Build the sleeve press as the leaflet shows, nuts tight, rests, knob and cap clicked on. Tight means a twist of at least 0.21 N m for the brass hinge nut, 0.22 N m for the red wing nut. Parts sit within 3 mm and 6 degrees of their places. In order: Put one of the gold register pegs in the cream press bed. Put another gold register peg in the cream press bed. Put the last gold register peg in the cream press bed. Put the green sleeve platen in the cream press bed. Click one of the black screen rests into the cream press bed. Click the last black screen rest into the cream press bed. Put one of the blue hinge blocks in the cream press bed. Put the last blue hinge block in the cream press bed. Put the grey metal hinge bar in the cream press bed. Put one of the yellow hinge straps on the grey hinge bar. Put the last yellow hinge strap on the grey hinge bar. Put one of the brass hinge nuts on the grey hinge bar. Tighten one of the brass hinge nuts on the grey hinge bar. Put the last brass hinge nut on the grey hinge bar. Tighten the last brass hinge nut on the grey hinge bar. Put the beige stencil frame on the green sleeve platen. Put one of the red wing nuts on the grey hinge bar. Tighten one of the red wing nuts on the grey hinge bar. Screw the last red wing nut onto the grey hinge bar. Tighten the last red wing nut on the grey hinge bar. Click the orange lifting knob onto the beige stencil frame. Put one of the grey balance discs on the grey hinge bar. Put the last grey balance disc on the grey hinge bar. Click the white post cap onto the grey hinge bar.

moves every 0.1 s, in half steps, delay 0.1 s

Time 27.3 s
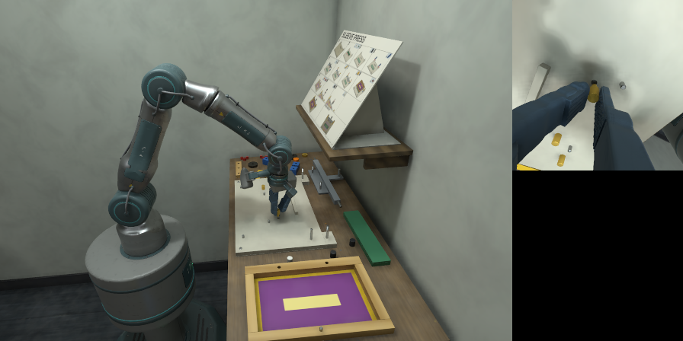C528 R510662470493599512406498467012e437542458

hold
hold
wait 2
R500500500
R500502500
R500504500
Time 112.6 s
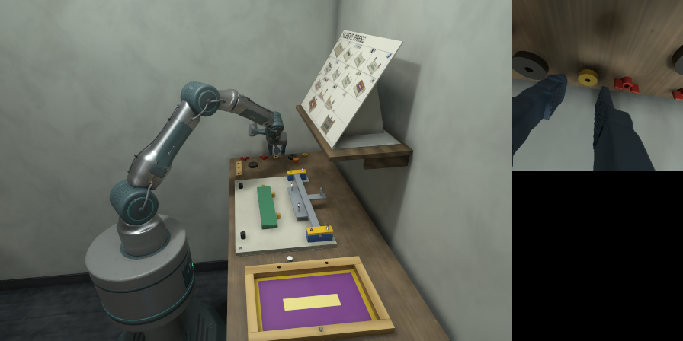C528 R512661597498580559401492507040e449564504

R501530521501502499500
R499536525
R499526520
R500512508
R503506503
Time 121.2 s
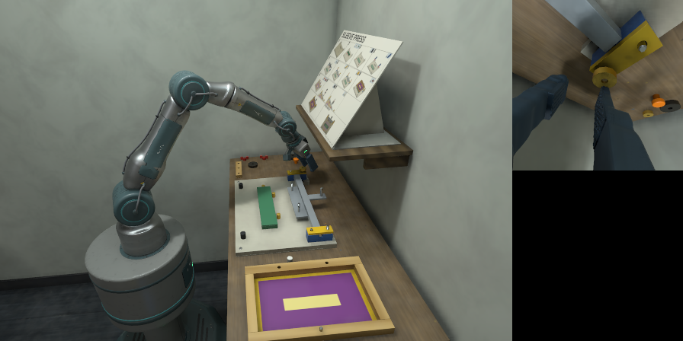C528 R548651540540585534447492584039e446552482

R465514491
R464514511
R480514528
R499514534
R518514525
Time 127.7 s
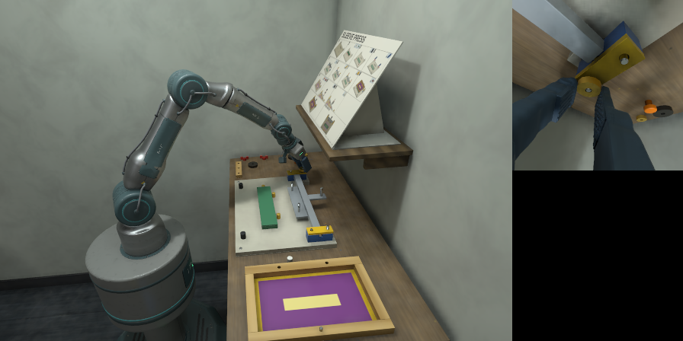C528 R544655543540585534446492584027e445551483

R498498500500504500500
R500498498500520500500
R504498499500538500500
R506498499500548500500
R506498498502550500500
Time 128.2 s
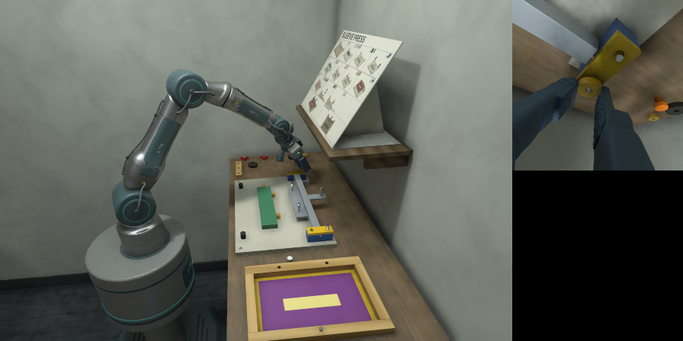C528 R545655543545585526462493592026e444551485

R506498498502548500500
R504498498504546500500
R504498497504536499500
hold
R497498499502508499500
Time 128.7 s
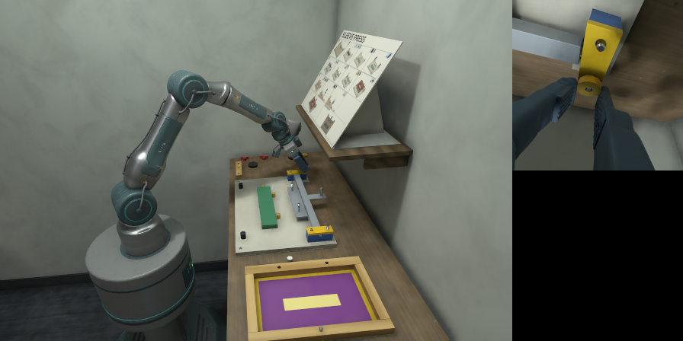C528 R546655542552585510495492600027e443552490

hold
hold
R497498499500504500512
R497498499502502499500
R497496499502500499500
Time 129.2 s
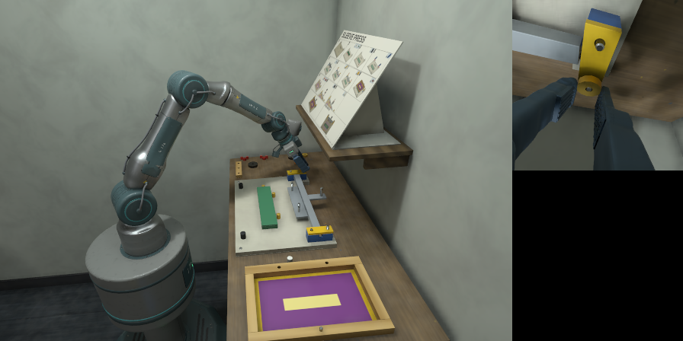C528 R546655542552585509495492600027e443552490

R500494500
R498492501500500500500
R487480501
R480468497500498500500
R480464499501492497500
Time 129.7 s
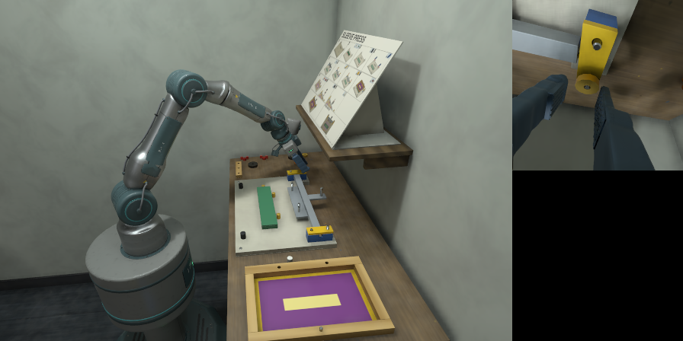C528 R545653543552585510495492599039e442552490

R488474507500482496500
R495482532502466495500
R502488557502454493500
R509496579502452493500
R512506592502452493500
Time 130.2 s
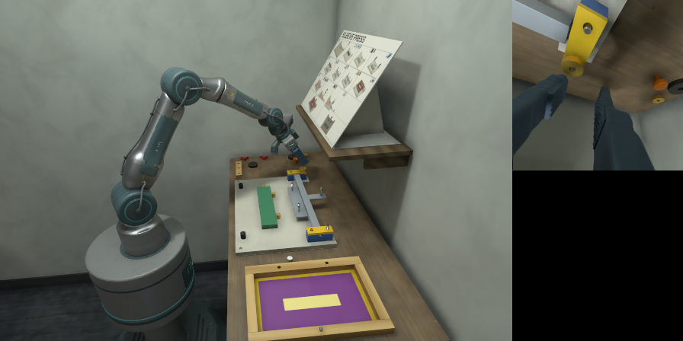C528 R544648551551582524469492595039e439549488

R517514601505454493500
R518518601505454493500
R517524599507454493500
R516528597507452493500
R516530591509450493500
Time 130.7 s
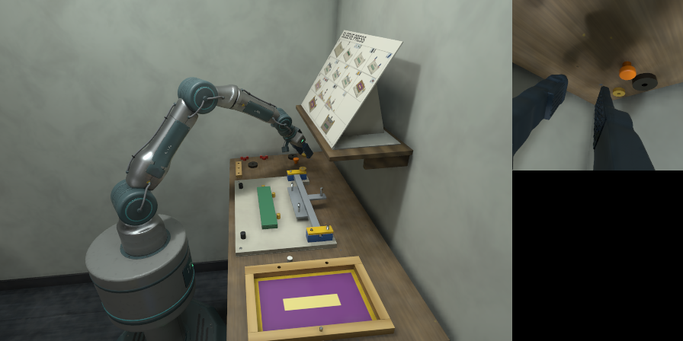C528 R549654579540578548430492571039e452562498

R513528585511446493500
R508526572513440492500
R504522559514434492500
R500514539517434493500
R496508522515438497500
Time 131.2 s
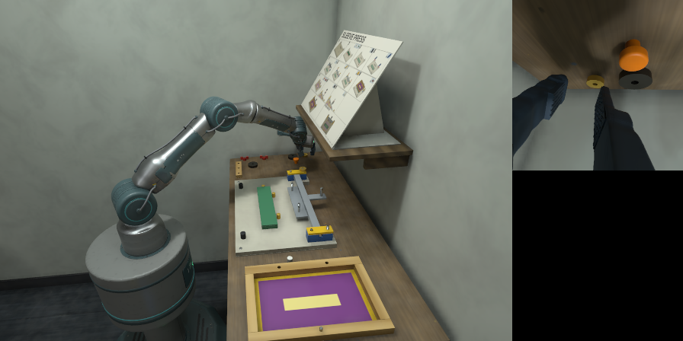C528 R551661597513571570403493525039e467582503

R493500507513450498500
R493498499508466499500
R494496495506484499500
R496498495502494501500
R497496498
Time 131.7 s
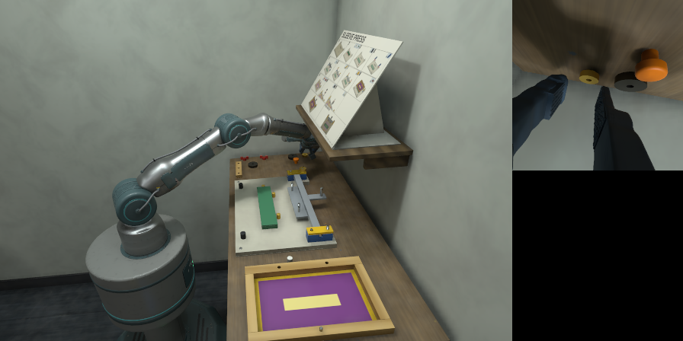C528 R550662598494566575400493498039e474594503

hold
R497500500
R498512513498502499500
R496524526
R495528531
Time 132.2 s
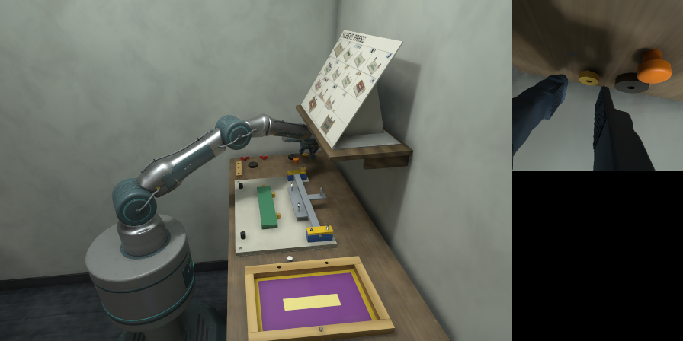C528 R550663600494567574400493499039e474595504

R498520523
R500510513
R501502506
hold
hold
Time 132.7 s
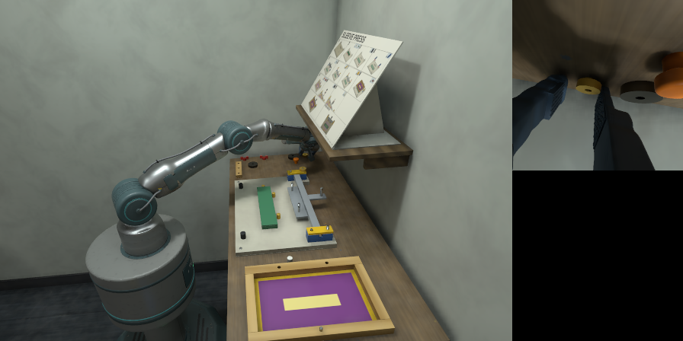C528 R550668605494567574400493499039e475602507

hold
R497496498500500500484
hold
hold
hold
hold
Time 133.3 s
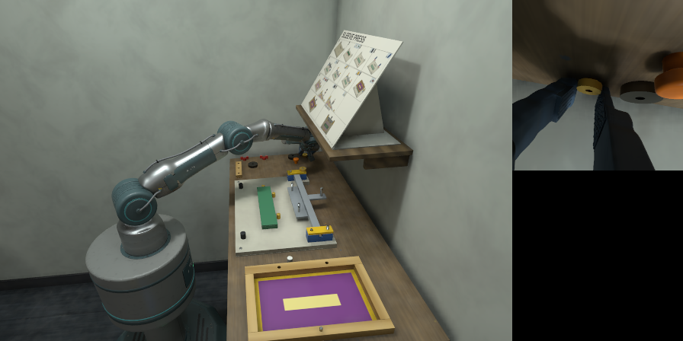C528 R550668605494567574400493499027e475602507

hold
R497496498500500500495
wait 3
R498484496500502500500
R498470493500504500500
R495464483500510500500
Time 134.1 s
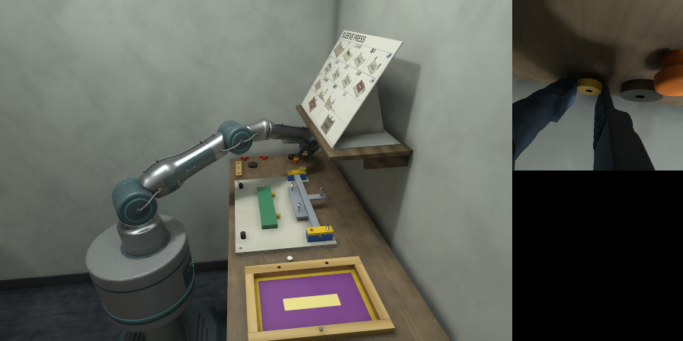C528 R550666604495567574400492500027e474600507

R491470470500518500500
R487470455500524500500
R484468443500528500500
R483466429500532500500
R481466416500534500500
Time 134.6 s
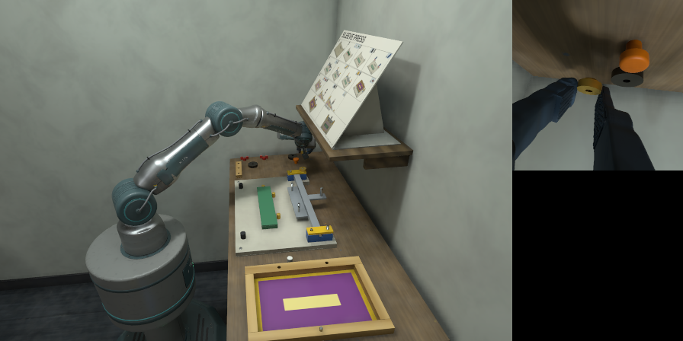C528 R547658593511566574403492522027e465577499

R478466401500534500500
R478466391500532500500
R479466383498528501500
R481468376498526502500
R482470374498520500500
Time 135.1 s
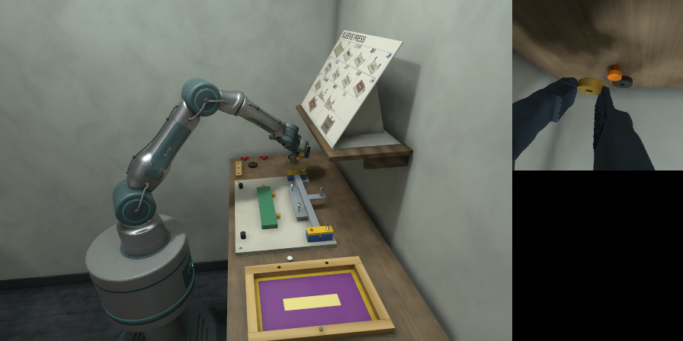C528 R543650565531566568413492548027e450555485

R482472373498516500500
R487476371498510500500
R488480370
R491482370498498500500
R493484370496494500500
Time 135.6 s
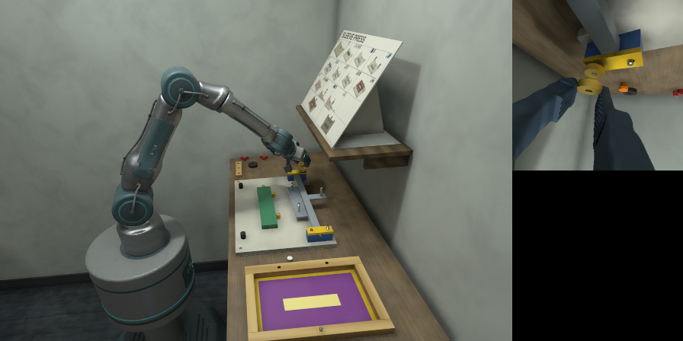C528 R540645531537566565417493555027e441545469

R497488370496490500500
R497490370498486500500
R499494370498482502500
R502496370498478502500
R506502370498476500500
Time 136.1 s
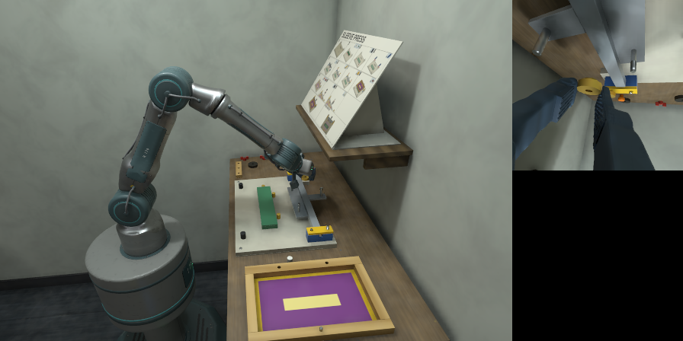C528 R539643502530567568411494546027e441544458

R508504370500474500500
R511506370500472502500
R513508370498472502500
R517512372498472499500
R519512376500476500500
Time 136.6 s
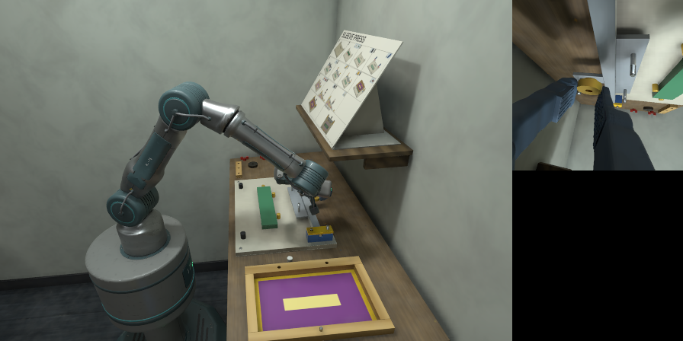C528 R542644468514568572403494524027e451552443

R521514389499482502500
R519512406499488502500
R513516442
R506518472
R501512494
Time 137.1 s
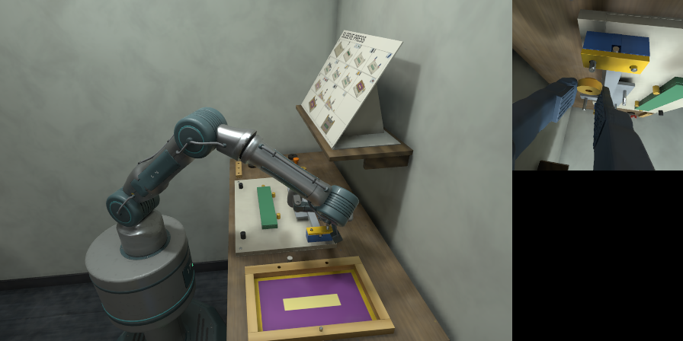C528 R547649445505567574401493513027e463566429

hold
hold
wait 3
R497496505
hold
hold
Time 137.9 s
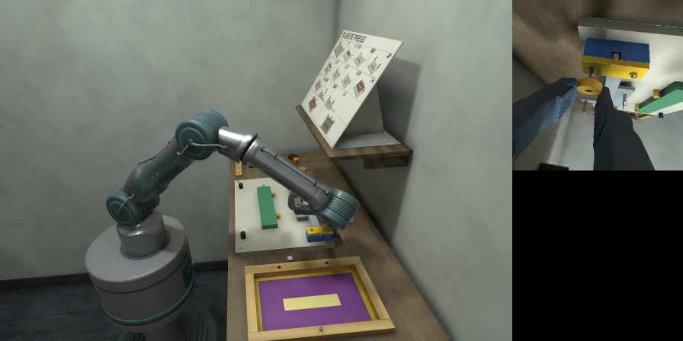C528 R547650445505568574401493513027e463567428

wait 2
R497500501
R497502501
R497506501
R499508502
R498510503
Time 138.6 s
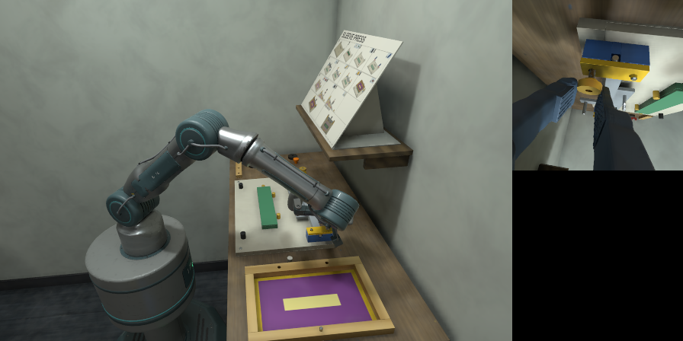C528 R547651445505568574401493513027e463567428

R496508502
R496508502
R497506501
hold
hold
R498502504498500499512
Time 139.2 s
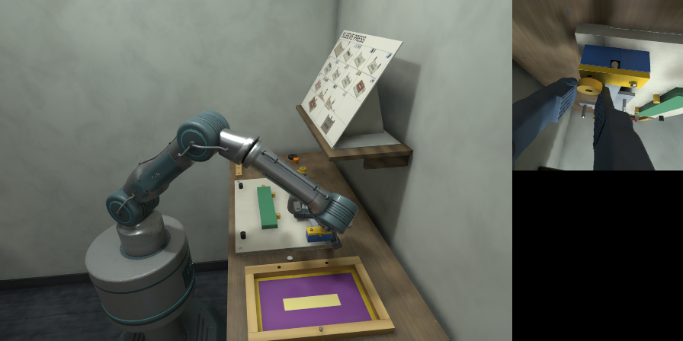C528 R547653445505567574401493513027e464568428

R498498504
R496498503
R495494502498500499500
R495490502486500501500
R496486500470498504500
